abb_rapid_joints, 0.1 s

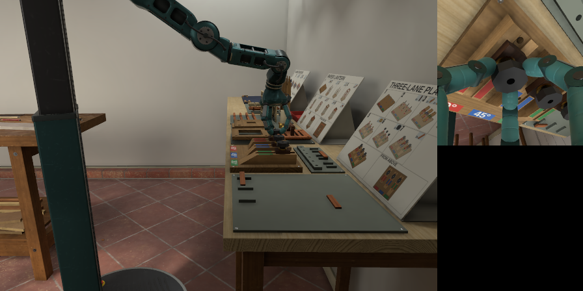R joints 17 47 33 24 -84 81, 581 -145 79, -7 -26 -96, -19 -95 27, 31, tips 0 -25 152, 20 12 152, -19 11 152. Torso joints 841. Base. Camera -26 -1055 321, 38 89 -26, 92 -39 -1
MoveAbsJ [16.7,46.8,33.0,24.5,-83.5,81.3], vmax, fine, tool0;
g_MoveTo 30.9;
Set_thumb [0.0,-25.2,151.9];
Set_index [20.5,11.8,151.6];
Set_middle [-19.4,11.2,151.8];
Set_torso [841.3];
Set_base [0.0,0.0,0.0];

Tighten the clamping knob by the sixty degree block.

MoveAbsJ [16.5,44.1,38.8,23.7,-74.0,107.6], vmax, fine, tool0;
g_MoveTo 16.2;
Set_thumb [0.0,-13.6,147.0];
Set_index [8.2,3.6,146.3];
Set_middle [-7.5,2.2,144.8];
